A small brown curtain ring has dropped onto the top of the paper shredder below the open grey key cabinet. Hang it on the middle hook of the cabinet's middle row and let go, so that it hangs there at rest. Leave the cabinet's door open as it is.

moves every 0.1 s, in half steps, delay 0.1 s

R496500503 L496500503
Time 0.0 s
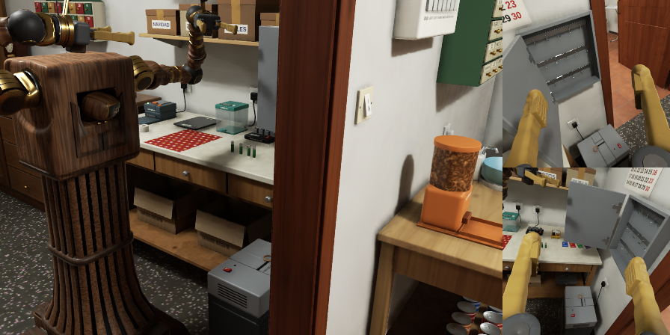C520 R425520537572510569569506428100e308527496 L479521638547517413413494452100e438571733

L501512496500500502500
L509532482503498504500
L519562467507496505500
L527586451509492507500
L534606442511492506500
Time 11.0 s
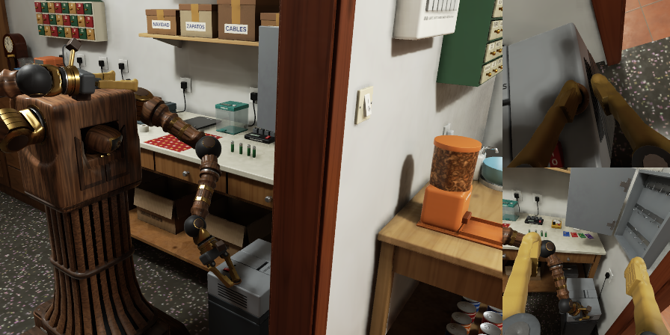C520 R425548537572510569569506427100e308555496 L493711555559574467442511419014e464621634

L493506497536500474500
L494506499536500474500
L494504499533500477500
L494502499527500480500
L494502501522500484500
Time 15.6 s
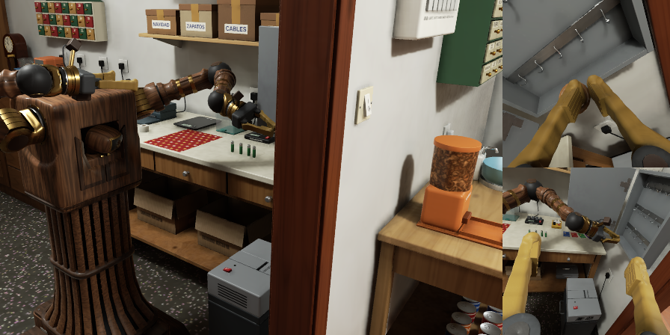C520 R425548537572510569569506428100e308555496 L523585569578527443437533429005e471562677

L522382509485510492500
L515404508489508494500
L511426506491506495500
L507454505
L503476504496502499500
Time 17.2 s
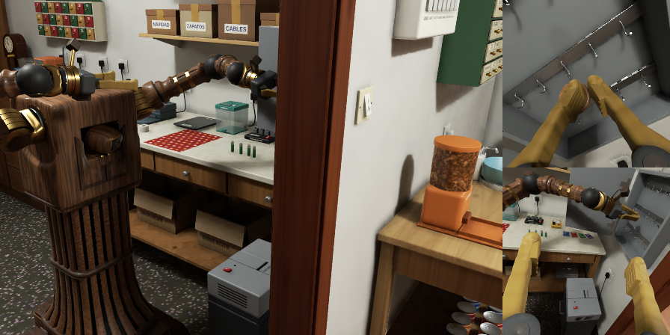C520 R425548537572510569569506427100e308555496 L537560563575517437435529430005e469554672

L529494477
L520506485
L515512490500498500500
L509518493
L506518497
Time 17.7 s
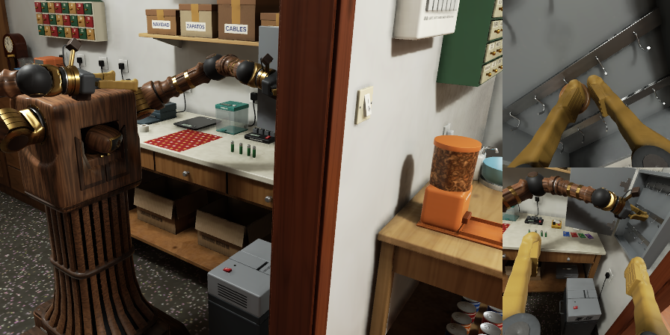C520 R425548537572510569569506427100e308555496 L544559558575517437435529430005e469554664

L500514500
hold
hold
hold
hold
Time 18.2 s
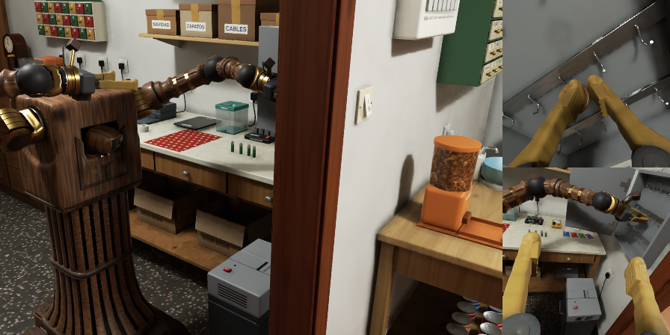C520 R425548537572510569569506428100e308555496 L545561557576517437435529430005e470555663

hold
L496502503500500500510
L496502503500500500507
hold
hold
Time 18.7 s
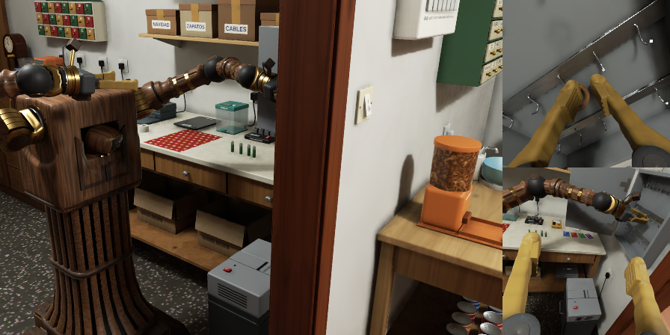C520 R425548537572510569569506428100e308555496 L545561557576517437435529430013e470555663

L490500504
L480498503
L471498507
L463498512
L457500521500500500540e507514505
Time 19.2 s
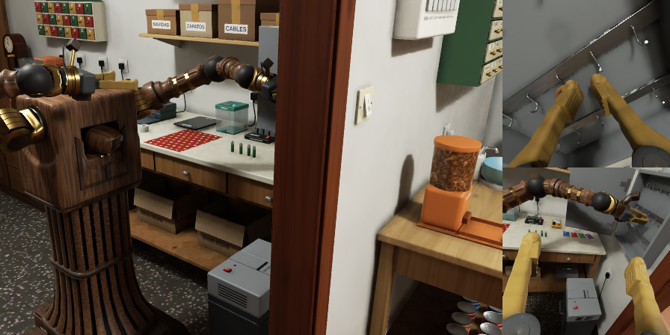C520 R425548537572510569569506428100e308555496 L544561557576517437435530430013e470555664

L448504532500500500540
L440508544500500500540
L435510551500500500540
L435508551500500502530
L442506545
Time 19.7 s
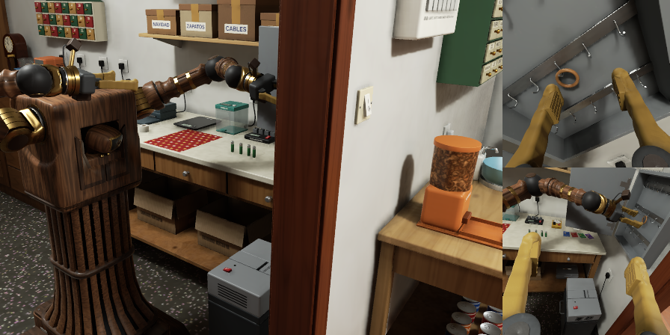C520 R425548537572510569569506428100e308554496 L534562563576516437435530430069e470556673

L457506533
L475504520500500500500
hold
hold
hold
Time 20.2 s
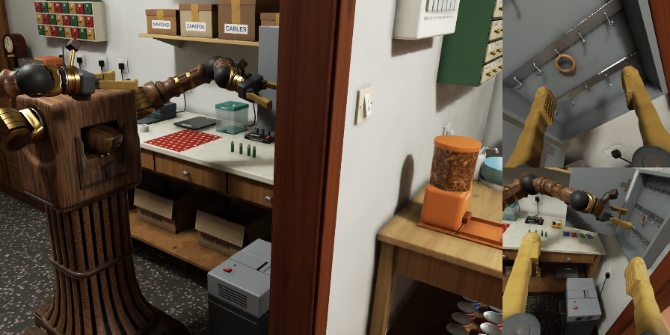C520 R425548537572510569569506428100e308554496 L526563569576517437435529430080e469557680

hold
hold
hold
hold
hold
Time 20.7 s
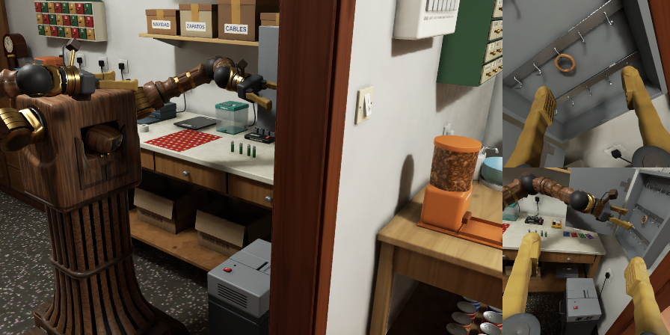C520 R425548537572510569569506428100e308554496 L526564569576517437435529430080e469557680

hold
hold
hold
hold
hold
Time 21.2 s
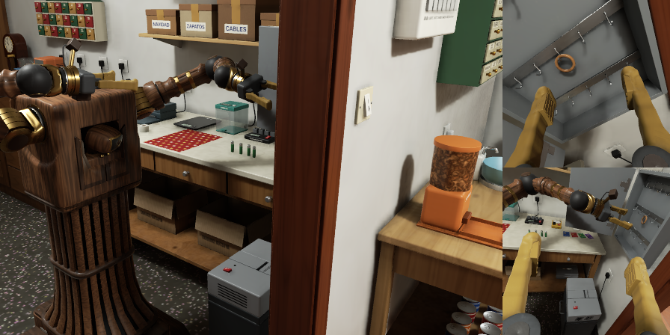C520 R425548537572510569569506428100e308554496 L526563569576517437435529430080e469557680

hold
hold
hold
hold
hold
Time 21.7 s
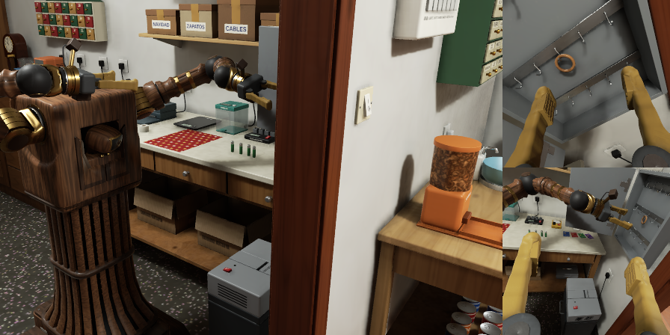C520 R425548537572510569569506428100e308554496 L526563569576517437435529430080e469557680

done
